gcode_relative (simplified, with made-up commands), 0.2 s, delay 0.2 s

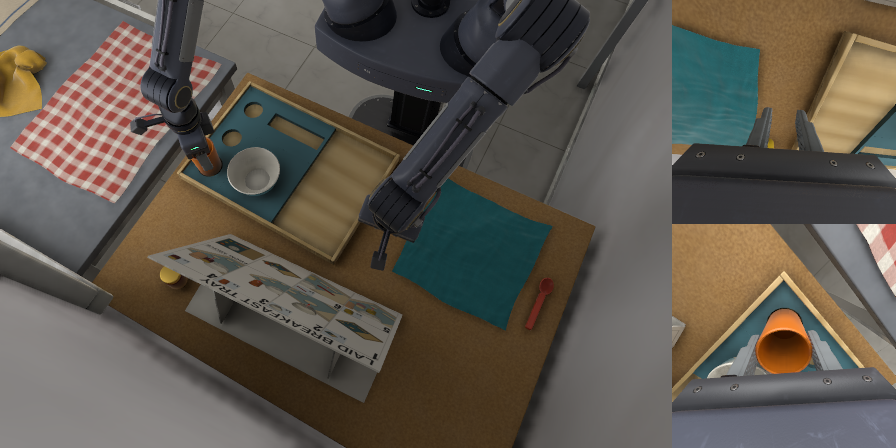R 502 -344 859, 1 1 -100, -72 -69 -2, 59. L 524 100 882, -20 -7 -98, 0 -100 7, 30. Base. Camera 879 165 1792, -33 -17 -93, -38 92 -3

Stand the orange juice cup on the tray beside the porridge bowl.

T1 G91 G1 X0.0 Y-0.4 Z-1.1 A0.0 B0.0 C0.0 S50.9
